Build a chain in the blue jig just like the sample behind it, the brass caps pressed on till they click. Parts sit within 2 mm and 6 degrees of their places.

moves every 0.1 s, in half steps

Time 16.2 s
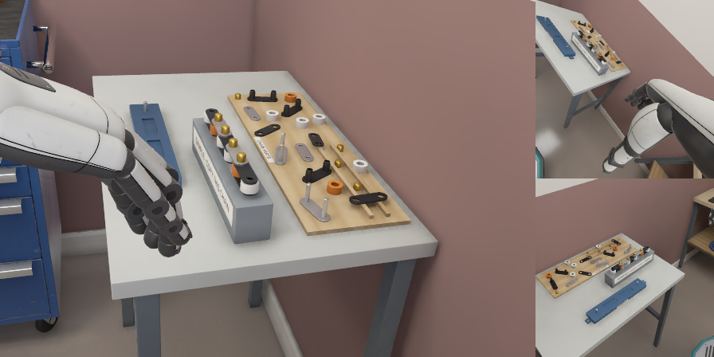C531 R459578341500600500577500563137t521485675i530648677m506649678r482650673l460647646e344492354

hold
B501502498
B505508494
B511516489
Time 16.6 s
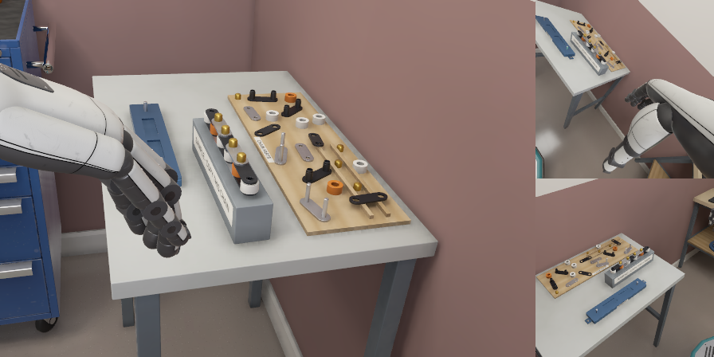C531 R459578341500600500578500562137t521485675i530648677m506649678r482650673l460647646e344492356

B517525484
B522532479
B527538473
R500500503 B531543469
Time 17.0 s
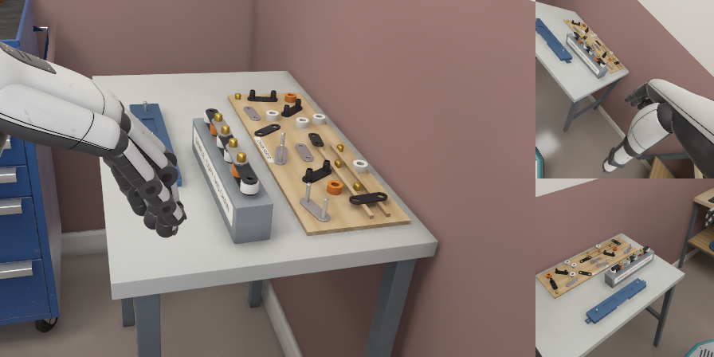C531 R457578351501600500582500557137t521484675i530648677m506649678r482650673l460647646e343492371

B535548466
B537552464
B538554462
B540556460
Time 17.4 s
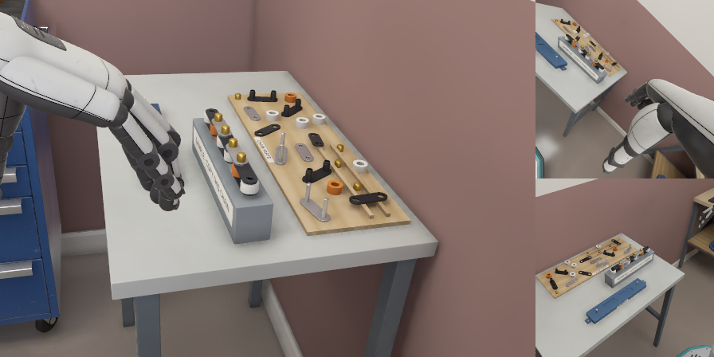C531 R456578363500600500587500548137t521484675i530648677m506649678r482650673l460647646e345492396

B540555461
B539554461
B538553462
B535549465
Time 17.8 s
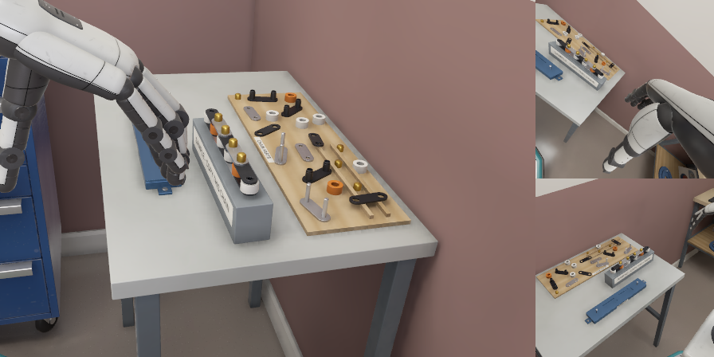C531 R456578379500600500593500537137t521484675i530648677m506649678r482650673l460647646e350492424

B531544469
B528539473
B523533477
B518525482
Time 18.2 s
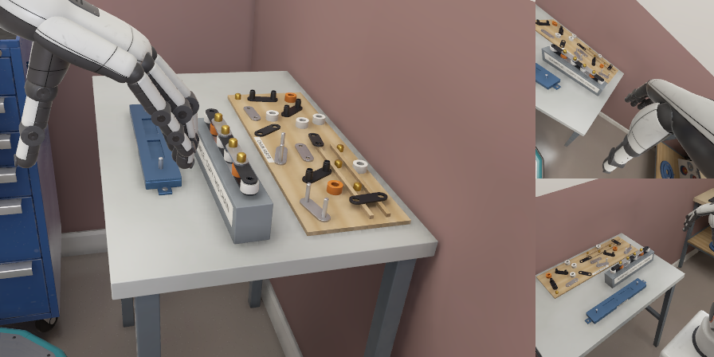C531 R457578389500600500596500529137t521484675i530648677m506649678r482650673l460647646e355492443

B513518487
B507510493
hold
hold
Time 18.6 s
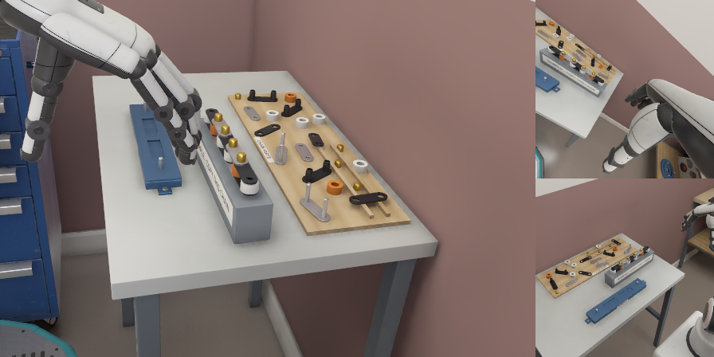C531 R458578391500600500596500527137t521484675i530648677m506649678r482650673l460647646e357492449

hold
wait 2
Rm500499500
Ri498500500m500483501r500491501l500499501
Ri495500500m500439481r500454496l502475509
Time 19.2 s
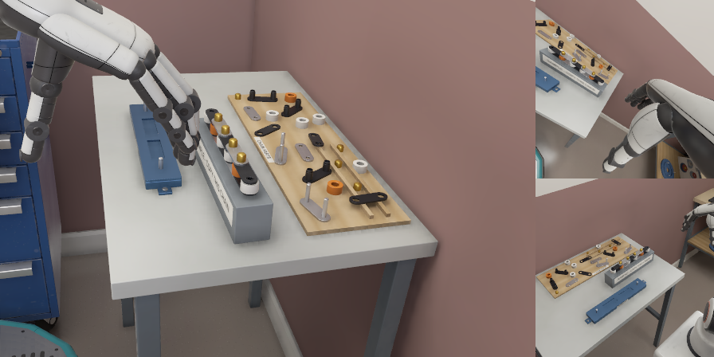C531 R458578391500600500596500528137t521485675i529649677m506644678r482647673l460647646e357492449

Ri493500499m502420447r502415462l507431500
Ri494500499m503442438r503427433l510414462
Rm502478457r503465432l506445435
Rr501494464l502484446
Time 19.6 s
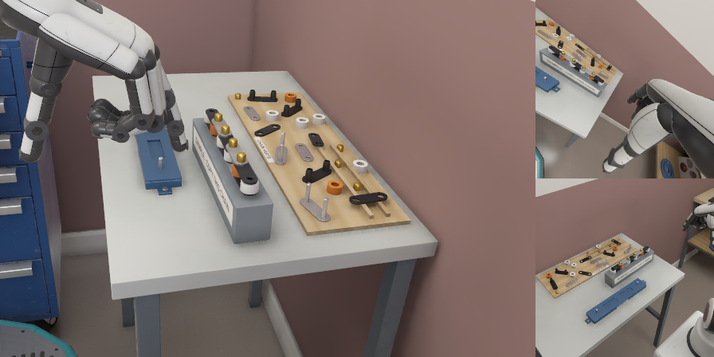C531 R458578391500600500596500527100t521484675i522648676m508562615r485557607l470554610e357492449

Rm501499492r501499489l501500479
Rm501500494r500500497l501500497
Rr500500498l501500497
Rl501500497
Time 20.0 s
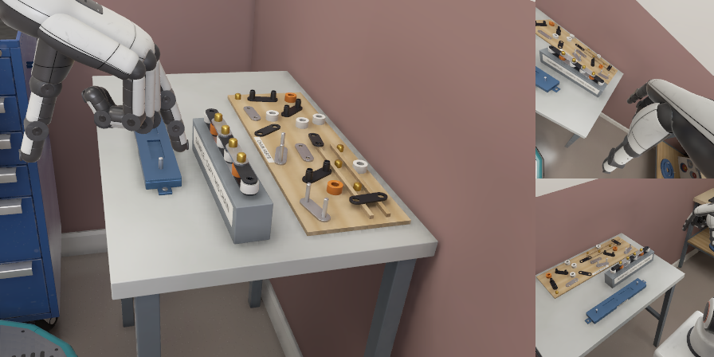C531 R458578391500600500596500528100t521484675i521648676m509561606r486557595l470555589e357492449

Rr500500499
R503500505500498500500t500504501i500489502l500500498
R509500519500494500500t500509501i500483502
R521500539500488500500t500512501i500483501
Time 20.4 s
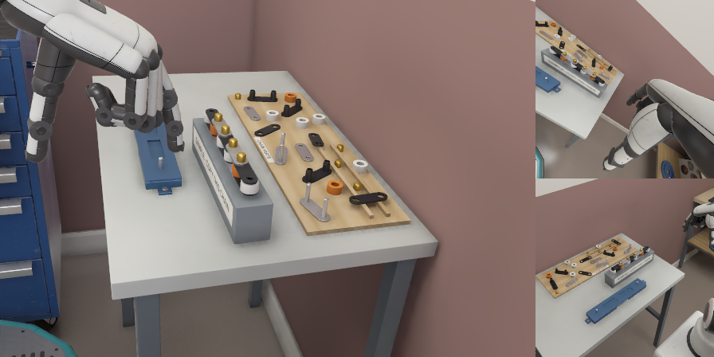C531 R459579393500600500596500530089t522489676i521637678m509561606r486557594l470555585e357492448

R536502568500478500500t500513500i500487500
R550504592500470500500t500512500i500487500
R558504607500464500500t500512500i500487500
R562504614501462498500t500513500i500488500
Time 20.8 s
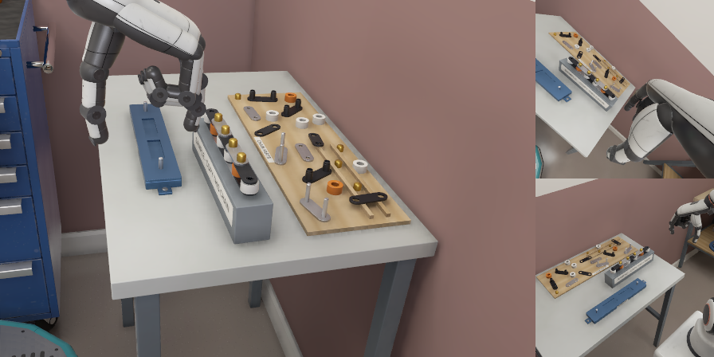C531 R469579410499600499587501549063t522506677i522618678m509561606r486557594l470555585e360492447

R565504619502460499500t500512500i500495500
R565504619502460499500t500511500i500497500
R566504617502460499500t500502500i500495500
R562504616504462499500i500499500
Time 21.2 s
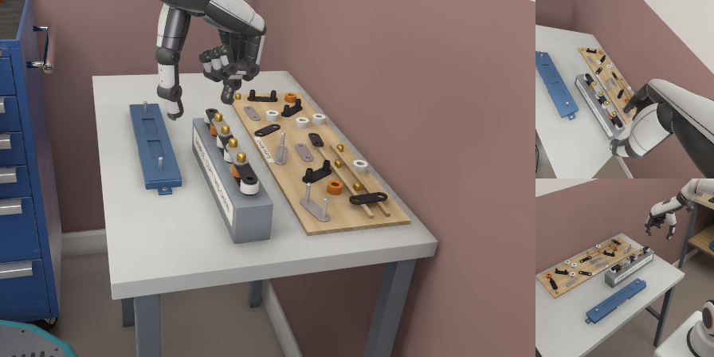C531 R481580433499600498572502570047t522519677i522612678m509561606r486557594l470555585e370493444

R562504616505462497500t500503500
R562504614505462497500t500509500i500494500m500500498r500500498l500501499
R562504614503462497500t500501500i500501500m500500499r500500499
R564504617502462499500t500501500i500502500m500501500r500500501l501500500
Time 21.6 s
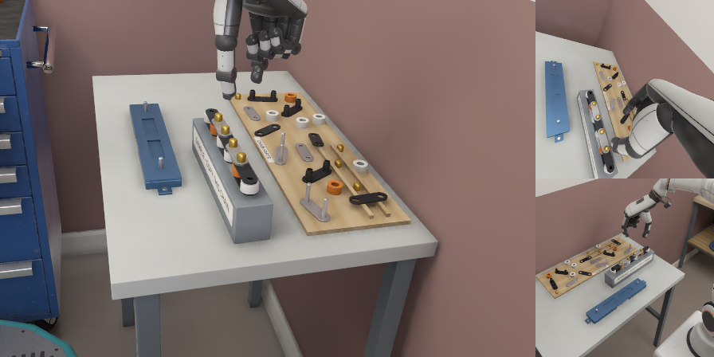C531 R497581461499600498545502589041t522523677i522607678m509561604r486557593l469556584e387497445

R563504619502462499500t500499500r500500501
R562504614505462497500
R557504604505466497500
R550502592502470499500
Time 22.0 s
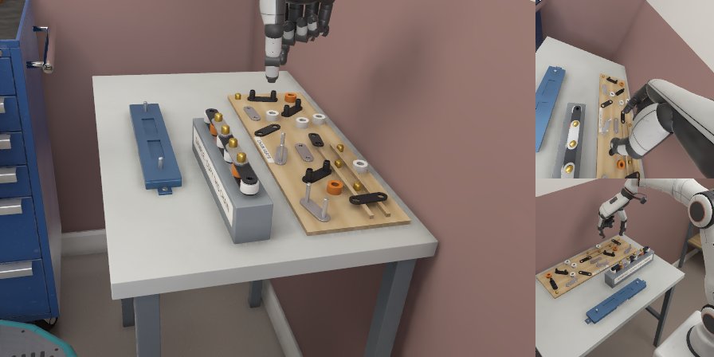C531 R509582483499600499521501598044t522522677i522611678m509562605r486557594l470555585e407508450

R534502565502478499500
R523500539503486497500
R508498515
R501498502502500499500
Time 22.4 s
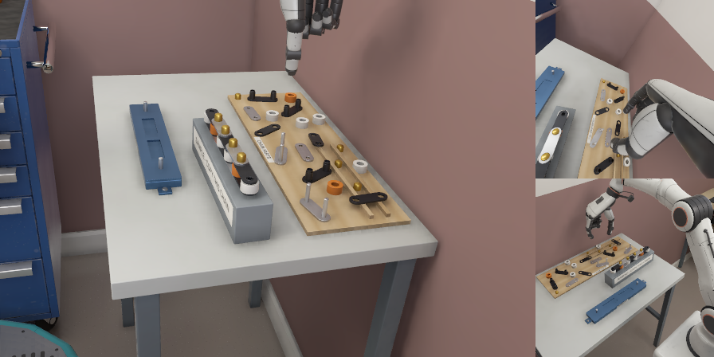C531 R516583496500600499507501600044t522522677i522611678m509562605r486557594l470555585e416515454

R499498498
hold
hold
hold
R497496497
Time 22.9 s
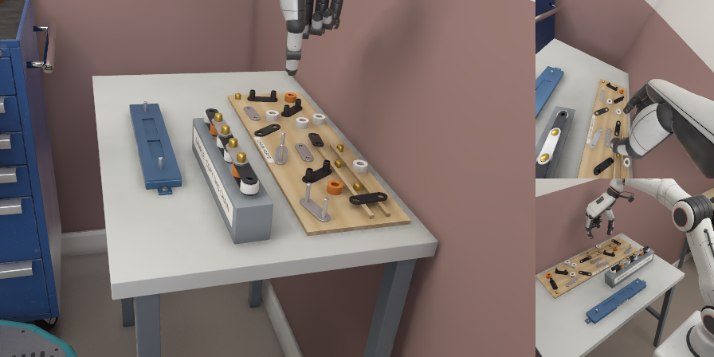C531 R516583496500600500507500600044t522522677i522611678m509562605r486557594l470555585e416515454

hold
hold
hold
hold
R498506499e502512501
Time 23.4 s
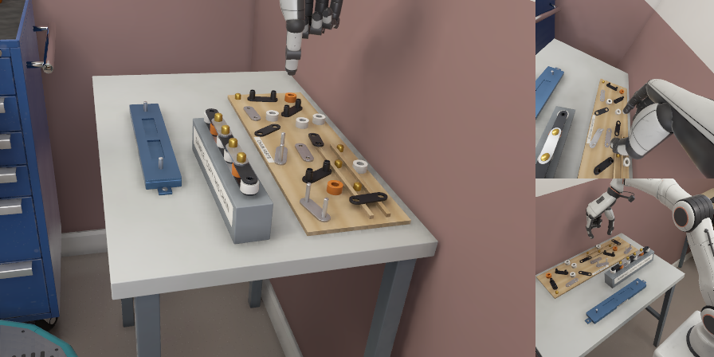C531 R516583495500600500507500600044t522522677i522611678m509562605r486557594l470555585e416515454

R498522499e502526501
R498536499e502538501
R498546499e502542501
R498550499e502544501
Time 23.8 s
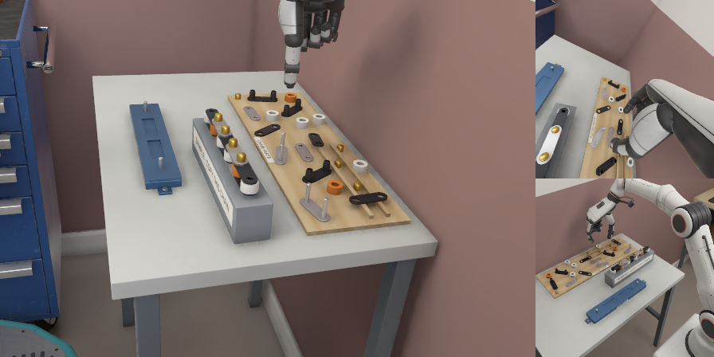C531 R516590496500600500507500600044t522522677i522611678m509562605r486557594l470555585e416522454

R498546499e502544501
R498538499e500542500
R496538499e500542500
R496540499e500544500
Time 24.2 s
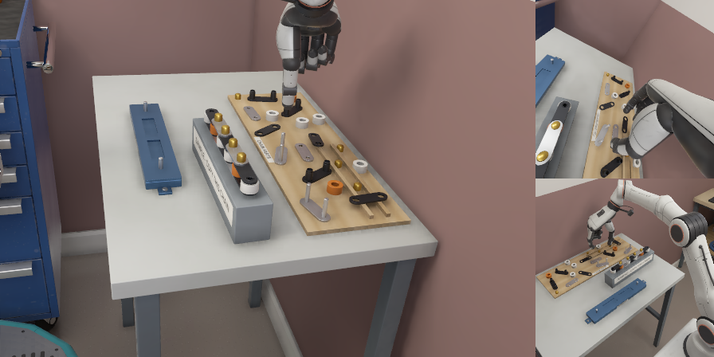C531 R516600496500600500507500600044t522522677i522611678m509562605r486557594l470555585e416531454

R499542498e502546501
R499540498e502544501
R498540499e502544501
R498538499e502544501
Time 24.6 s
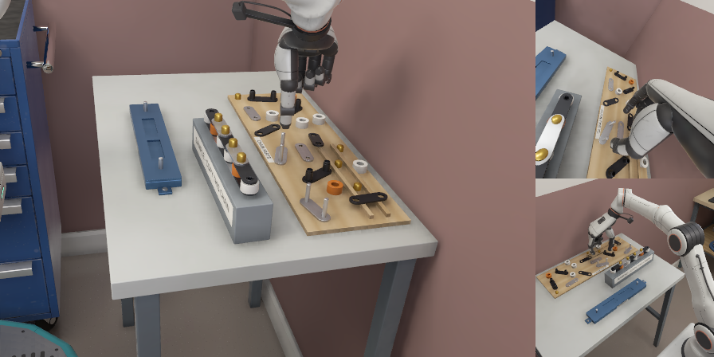C531 R516610495500600500507500600044t522522677i522611678m509562605r486557594l470555585e416541454

R498532499e502544501
R498520499e502534501
hold
hold
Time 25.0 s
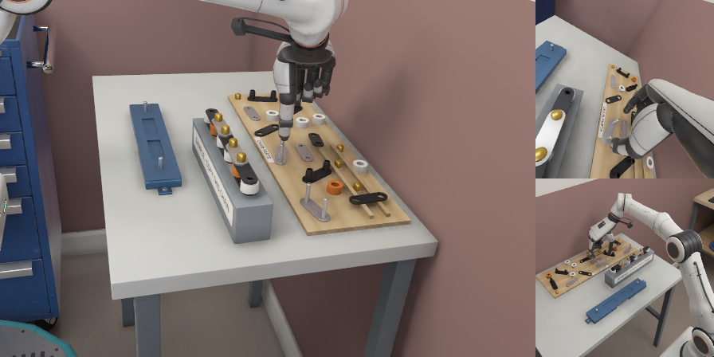C531 R516615496500600500507500600044t522522677i522611678m509562605r486557594l470555585e416547454

hold
hold
hold
R496508499500502500500
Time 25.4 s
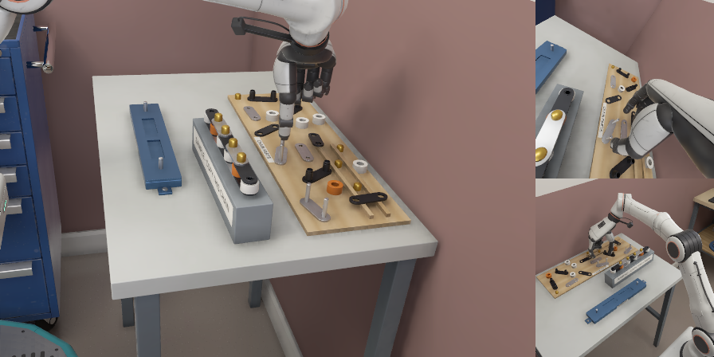C531 R516615496500600500507500600044t522522677i522611678m509562605r486557594l470555585e416547454

R494520498502504499500
R496528499
R498534499
R498538499
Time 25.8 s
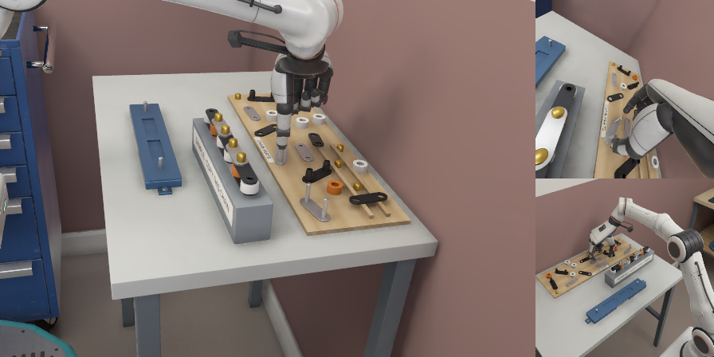C531 R515621496500600501509499600044t522522677i522611678m509562605r486557594l470555585e415546454

R498534499
R498526499
R498514499
R499506498
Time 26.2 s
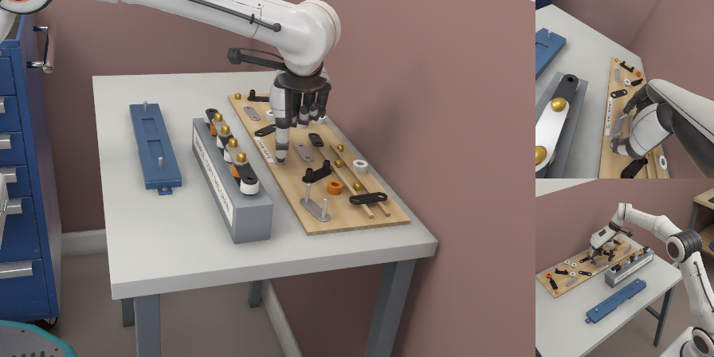C531 R515627496500600501509499600044t522522677i522611678m509562605r486557594l470555585e416547454

hold
hold
hold
Rt500506500i500495500
hold
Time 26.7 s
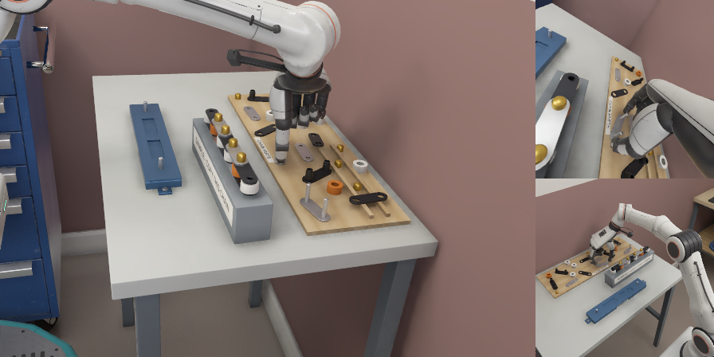C531 R516627496500600501509499600040t522525677i522608678m509562605r486557594l470555585e416547454

Rt500506500i500495500
Rt500505500i500495500
Rt499500500
Rt500502500i500499500
Rt500506499i500495499m500499498r500500498l500500498
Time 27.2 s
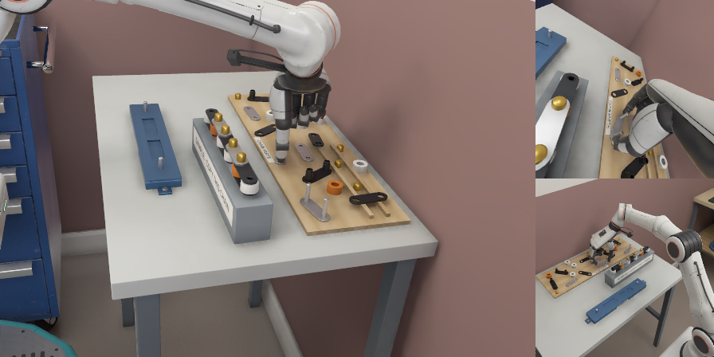C531 R516627496500600501509499600036t521527677i521605678m509562605r486557594l470555585e416547454

R498498499t501510498i501492498m500499495r500500496l501500496
Rt501510498i501491498r500500496
Rt501511499i501490499m500500495r500500496l501501496
Rm500500495r500500496l501501496
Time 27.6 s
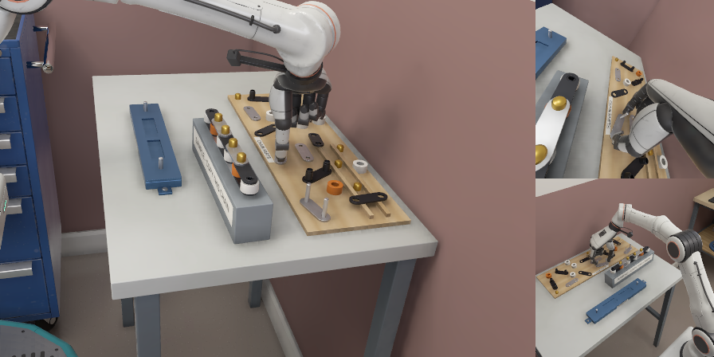C531 R515627496500600501509499600033t522529676i522604677m509561600r486557590l470556581e416547454

Rm500500496r500501496
Rm500500496r500501496l500501497
R498494499m500500496r500501496l500501497
R496486499
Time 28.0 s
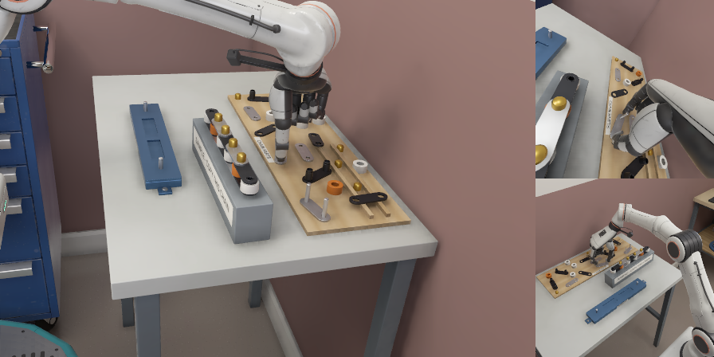C531 R515627496500600501509499600033t522529677i521605678m509562594r486557584l470557576e416547454

R487470503500498500500m500501496r499501497l500501497
R474450505500496500500
R451430512500492500500m500502498r499502498l500501498
R428412520500490500500
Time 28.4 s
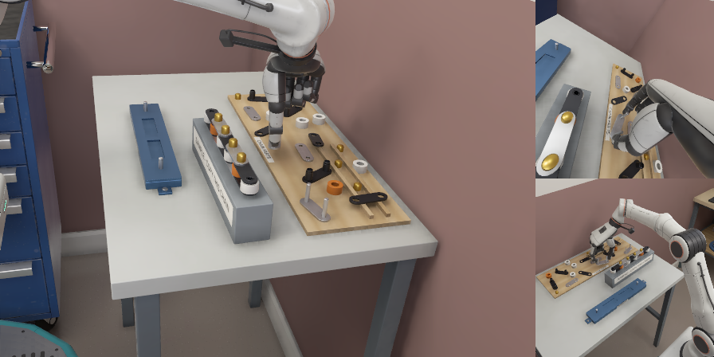C531 R510617497501600501506499600033t522529677i521605678m509563590r486559581l469559573e411542454

R410410526499486502500
R400416527499484502500t500510498r500502499l500501500
R393436529499484502500
R382458532499482504500
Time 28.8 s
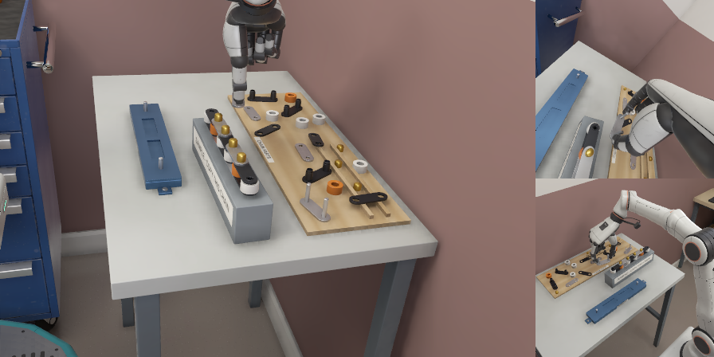C531 R489600503502600501495499600034t521529677i521605678m509564589r486561580l469560572e393532454

R380494532499480504500
R384528531499482504500
R388554532501482504500
R395570528501484504500
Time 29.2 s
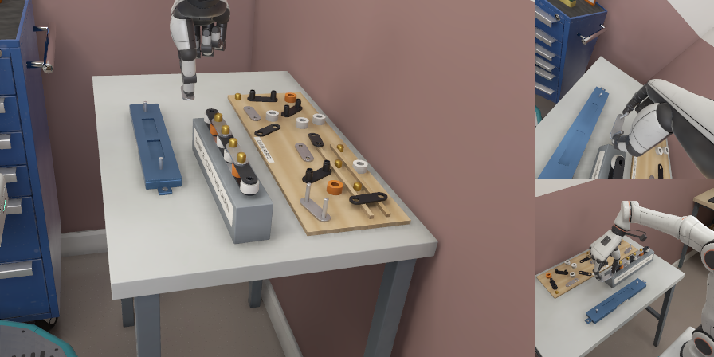C531 R464605510502600500481500598034t521530677i521605678m509564589r486561580l469560572e376526454

R407576523501486504500
R429566518499488502500
R451550512501492502500
R476530506501496502500
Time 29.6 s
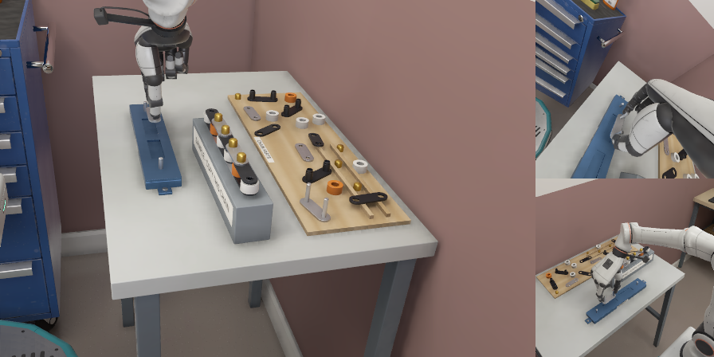C531 R448619514501600500473500596034t521530677i521605678m509564589r486561580l469560572e369525453

R490512499
R496504499
hold
hold
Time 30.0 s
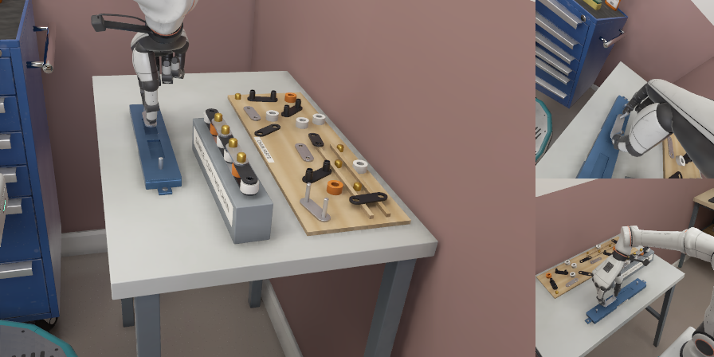C531 R447621514500600500472500596034t521529677i521605678m509564589r486561580l469560572e369525453

hold
hold
R500500494504502499500
R501502490506502500500
R498506491
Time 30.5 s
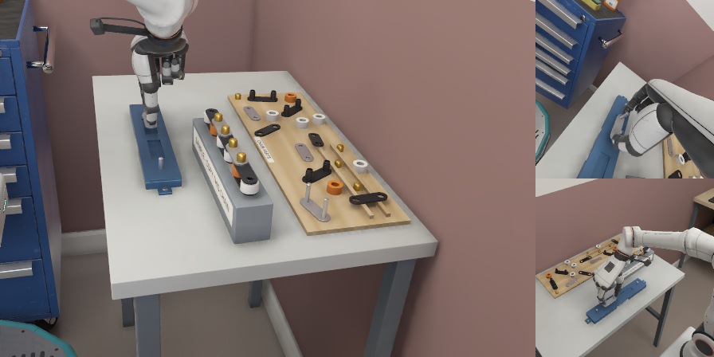C531 R447622514500600503473497596034t521529677i521605678m509564589r486561580l469560572e368525453

R499508498
R498510499
R498508499t502509498m500500499
R499508498
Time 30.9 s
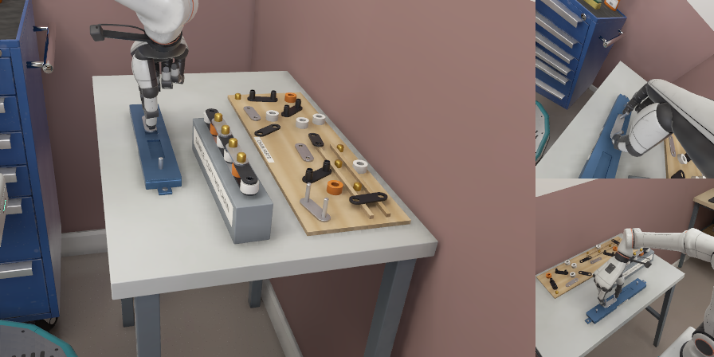C531 R447624514500600503473497596034t521529676i521605678m509564589r486561580l469560572e369525453

R501508498
R501506498
hold
hold
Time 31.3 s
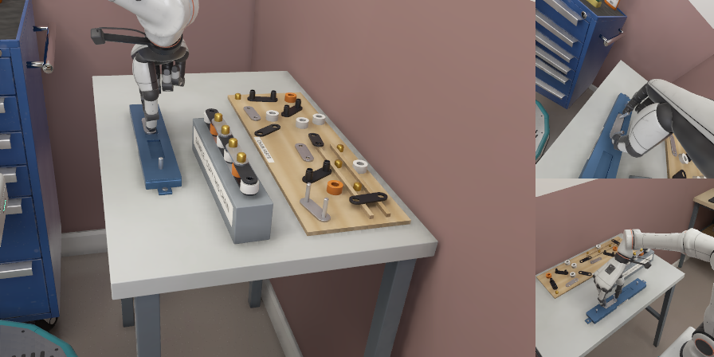C531 R447625513500600503473497596034t522529676i521604678m509564589r486561580l469560572e370525453

Rt500505499i500495499
Rt501500500i500499500
Rt500499500i500501500
Rt500498500i500502500
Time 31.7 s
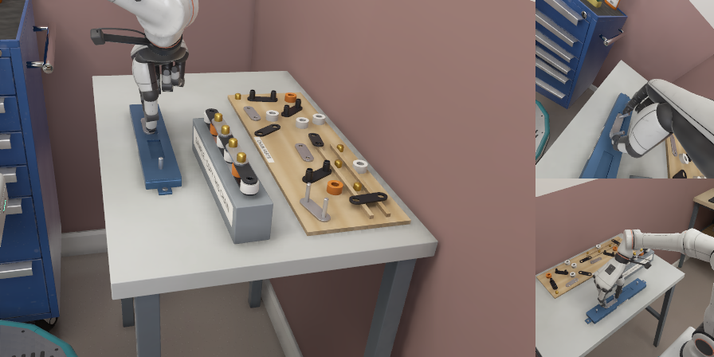C531 R447625513500600503473497596037t522527676i521606678m509564589r486561580l469560572e370525453

Rt500498500i500502500
Rt500497500i500503500
Rt500496500i501504500m500499506r500497504l501497503
Rt499496500i500503500m500499508r500495505l500498504
Rm500499508r500498508l501497508
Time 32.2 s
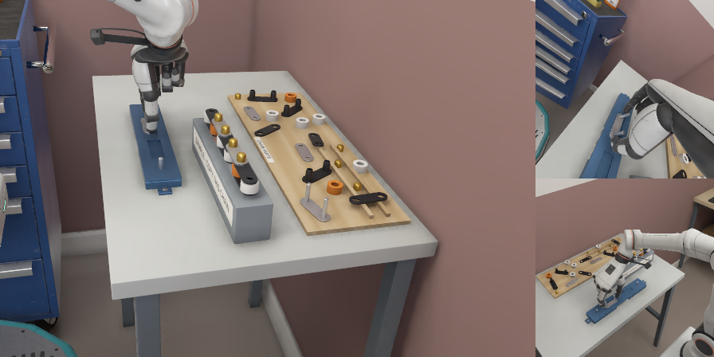C531 R447625513500600503473497596042t522523676i521610678m509563594r486558583l469557575e370525453

Rm500500509r500499505l501499505
R498494499m500500508r500499504
R498486499m499500506r500500503l501500502
R501472496500502500500r500500503l500500502
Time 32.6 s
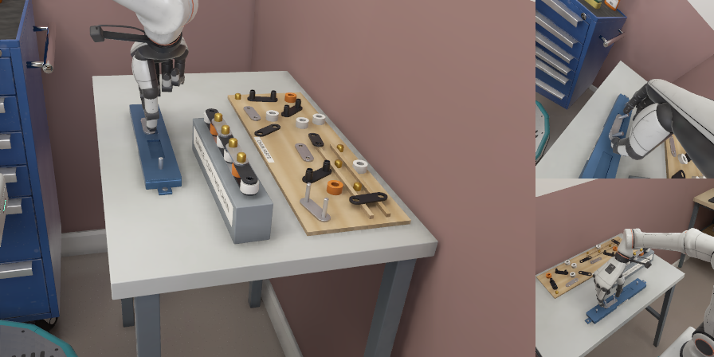C531 R447624514500600503473497596043t521522676i521611678m509562604r486556590l470556581e369525453

R506452493500506500500r500500503l500500502
R517442484500518500500r500500503l500500502
R534440472500534500500r500501502l501500502
R551448458500550500500
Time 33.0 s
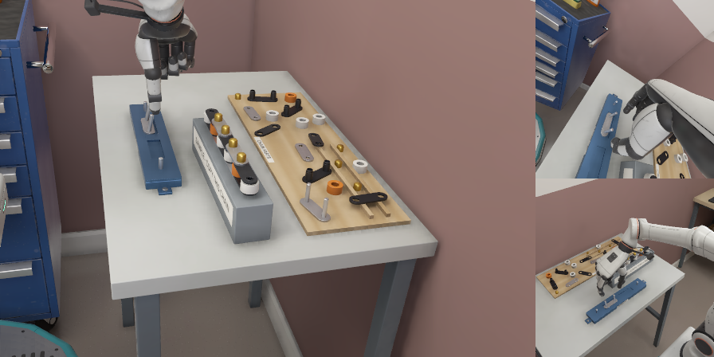C531 R453612509500600503492497600043t521522676i521611678m508562605r486557593l470556584e364524451

R562454446498564499500l501499501
R567460443498568499500
R569462442499570498500
R569466442499570498500
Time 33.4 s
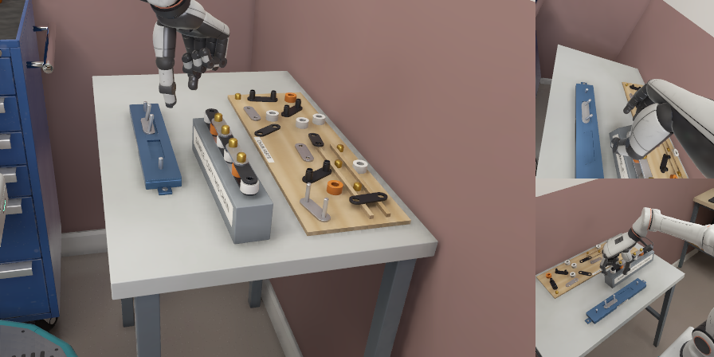C531 R468603497500600502542498591043t521522676i521611678m508562605r486557594l470555585e358524449

R570468440499572498500
R569472442497572497500
R569478444497570497500
R568482446497568497500
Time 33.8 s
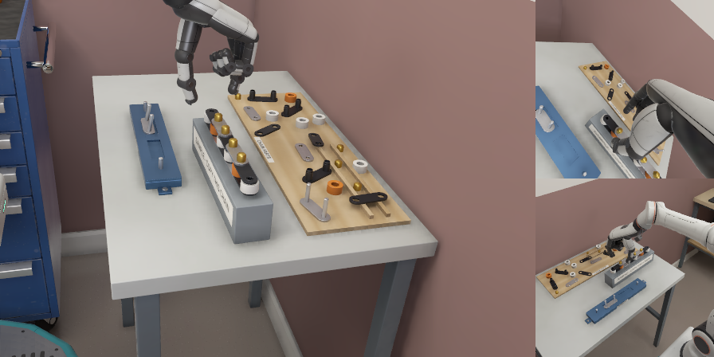C531 R483598484500600502583499556043t521522676i521611678m508562605r486557594l470555585e356524449

R566486447497566497500
R565486449497564497500
R566490447497564497500
R566496447495564497500
